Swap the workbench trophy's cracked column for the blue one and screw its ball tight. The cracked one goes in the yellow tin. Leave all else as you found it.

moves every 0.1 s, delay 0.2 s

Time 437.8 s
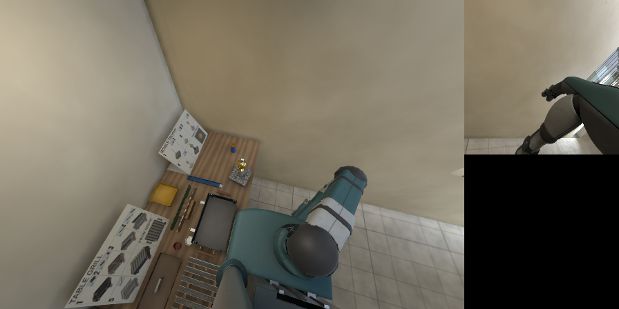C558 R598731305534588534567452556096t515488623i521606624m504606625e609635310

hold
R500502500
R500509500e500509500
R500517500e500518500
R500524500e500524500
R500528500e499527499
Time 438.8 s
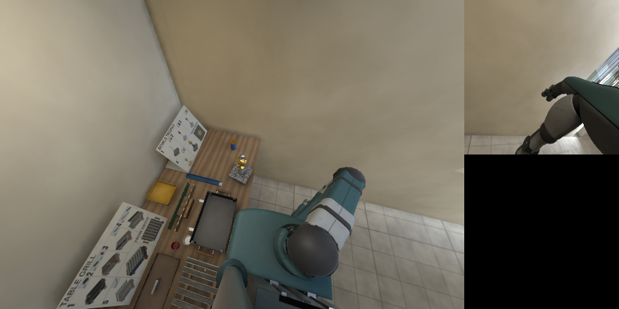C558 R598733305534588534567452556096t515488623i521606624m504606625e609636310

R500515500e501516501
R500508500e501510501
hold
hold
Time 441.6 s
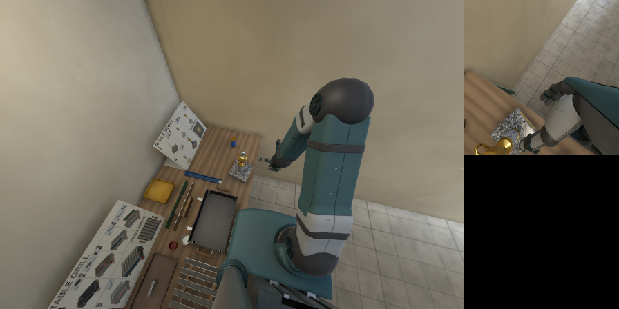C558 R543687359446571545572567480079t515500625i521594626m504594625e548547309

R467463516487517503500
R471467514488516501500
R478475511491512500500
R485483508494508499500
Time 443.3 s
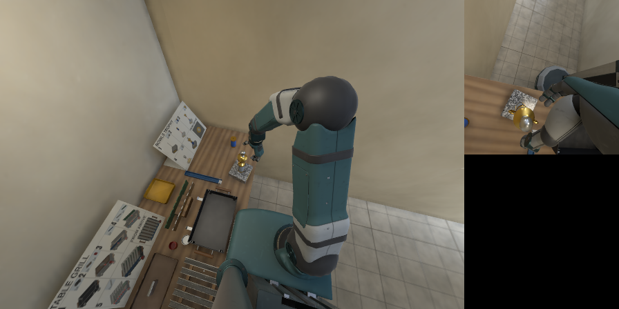C558 R521677369456580542558560445068t516505625i521589626m504587625e535549309

R490519507t500504500i500495500m500495500
R495510504501499500500t500504500m500495500
Rt500504500i500495500m500495500
Rt500504500i500495500m500495500
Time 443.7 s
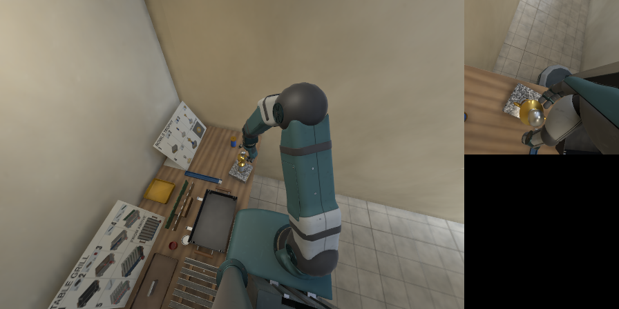C558 R515687372455580540560560447058t516509625i521584625m504581625e532555315

R500499500t500504500i500495500m500495500
Rt500504500i500495500m500495500
Rt500504500i500495500m500495500
Rt500504500i500495500m500495500
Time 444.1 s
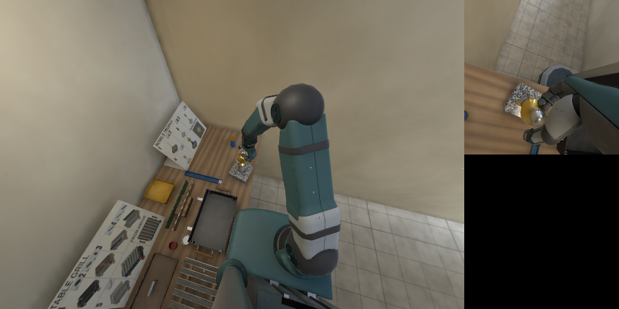C558 R515687372455580540560561447048t516514625i521578626m504575625e532555315

Rt500504500i500495500m500495500
Rt500505500i500494500m500495500
Rt500505500i500494500m500495500
Rt500505500i500494500m500495500
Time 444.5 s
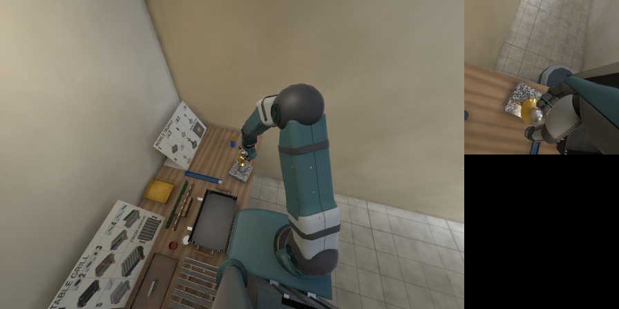C558 R515687372455580540560561447037t516518625i521572626m504569625e532555315

Rt499505500i500494500m500500499
Rt499505500i500499500
Rt500505500m500501500
Rt500506499
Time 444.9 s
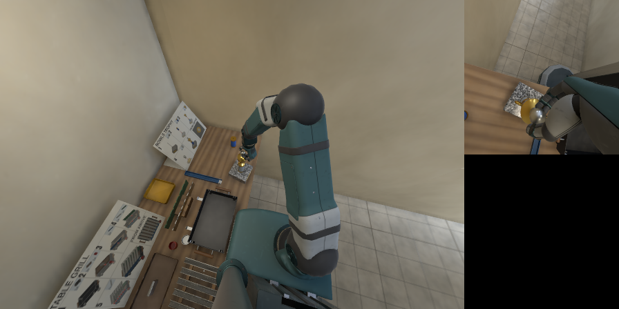C558 R515687372455580540560560447028t515524625i521567626m504567625e532555315

Rt500504499i500493499m500499500
Rt501511497i500488497m500495498
Rt502517495i499484495m500493497
Rt502519494i499484495
Rt502519494m500494498
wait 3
R501500501500490500500
R501500502500478500500
